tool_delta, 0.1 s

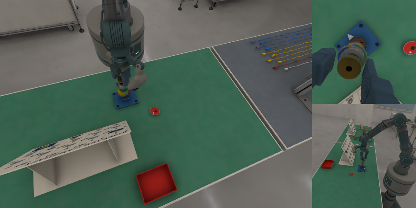R -94 575 411, 0 100 1, 79 1 -61, 45. Base. Camera 746, 6 88 47, 100 -7 0

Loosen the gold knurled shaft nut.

R489496501500500564500 B500500500
